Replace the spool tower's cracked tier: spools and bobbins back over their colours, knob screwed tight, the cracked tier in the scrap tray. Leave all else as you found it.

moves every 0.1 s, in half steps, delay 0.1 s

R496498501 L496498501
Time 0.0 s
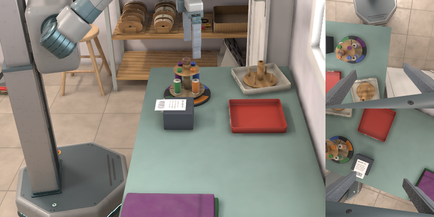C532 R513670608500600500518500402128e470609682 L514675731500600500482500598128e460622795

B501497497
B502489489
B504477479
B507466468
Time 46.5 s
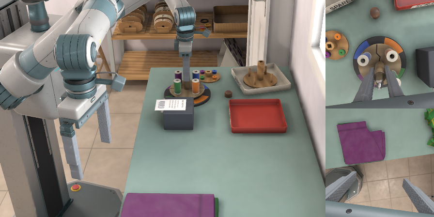C532 R451670468500600500465500406128e451609552 L509739683500600500493500400027e481663763

L499422498
L499396498
L497376499e496458495
L497370499e497450491
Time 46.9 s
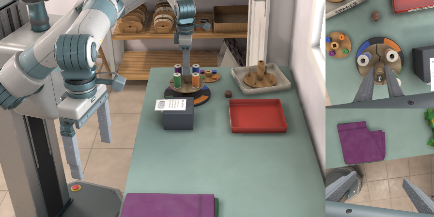C532 R451670468500600500465500406128e451609552 L509729683500600500493500400027e480661763

L499370498
L501376496
L512394487
L529414475
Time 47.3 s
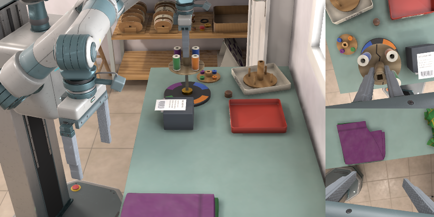C532 R451670468500600500465500406128e451609552 L510709683499600500493500400027e479653761

L553448458
L573478442e550458433
L590504427e561464421
L601520421e566474412
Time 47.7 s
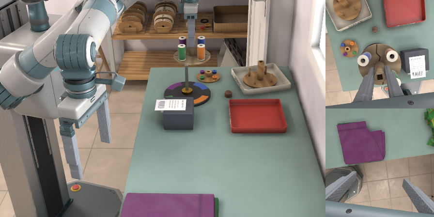C532 R451670468500600500465500406128e451609552 L517699678499600500493500400027e484646754

L602536418e569488409
L601550421e567500410
L597560422e565508409
L598568424e562516407
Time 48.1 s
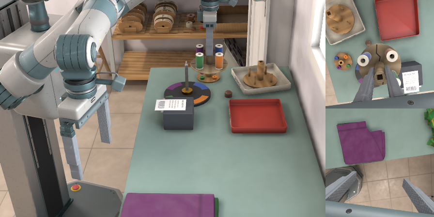C532 R451670468500600500465500406128e451609552 L533704665499600500493500400027e495643740

L596572425e561522404
L596574425
L594572425
L595572427
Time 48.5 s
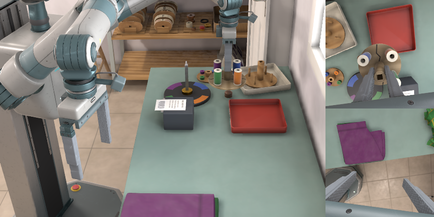C532 R451670468500600500465500406128e451609552 L549715653499600500493500400027e505646725

L595572427
L591572429
L579562437
L563548450
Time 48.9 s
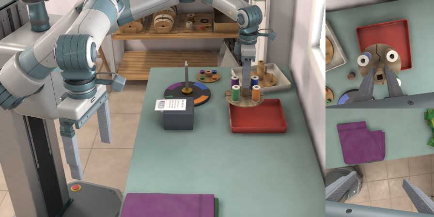C532 R451670468500600500465500406128e451609552 L565727641499600500493500400027e513652708

L538528469
hold
hold
hold
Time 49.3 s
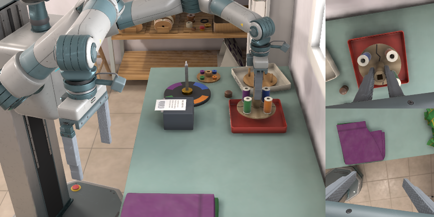C532 R451670467500600500465500406128e451609552 L573734634499600500493500400027e516657698

hold
hold
L500516500
L498532501
L498546501
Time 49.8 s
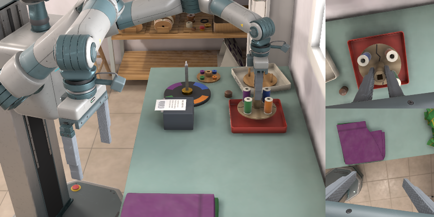C532 R451670467500600500465500406128e451609552 L574734634500600500493500400027e516658697

L498546501
L498538501
L498528501
hold
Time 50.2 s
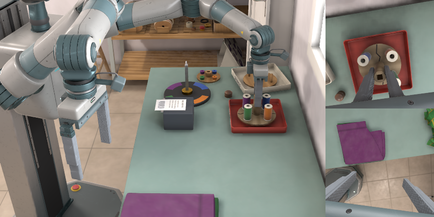C532 R451670467500600500465500406128e451609552 L574742635500600500493500400027e517662697

hold
L498500501
hold
hold
L498502501500500500519
